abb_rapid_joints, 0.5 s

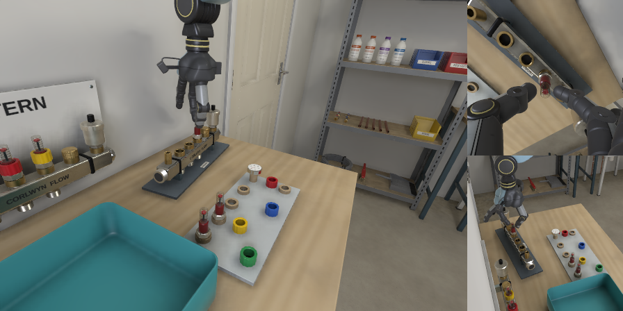R joints 15 51 11 76 -11 54 31, 862 -116 145, 0 0 -100, 85 -53 0, 24, tips 0 -25 176, 30 114 166, 0 23 177, -30 113 166. Torso joints 623. Camera 383 385 378, 50 -74 -45, -80 -59 7
MoveAbsJ [15.0,51.4,11.4,76.0,-11.4,53.5,30.9], vmax, fine, tool0;
g_MoveTo 24.0;
Set_thumb [0.0,-24.7,175.6];
Set_index [30.3,113.5,165.6];
Set_middle [0.0,22.5,177.4];
Set_ring [-30.3,113.4,166.2];
Set_torso [623.1];

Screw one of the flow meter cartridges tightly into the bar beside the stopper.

MoveAbsJ [21.4,53.0,22.8,75.6,-22.2,55.9,-13.4], vmax, fine, tool0;
g_MoveTo 24.3;
Set_thumb [0.0,-25.2,175.5];
Set_index [30.3,124.8,156.7];
Set_middle [0.0,22.6,177.3];
Set_ring [-30.3,124.4,157.2];
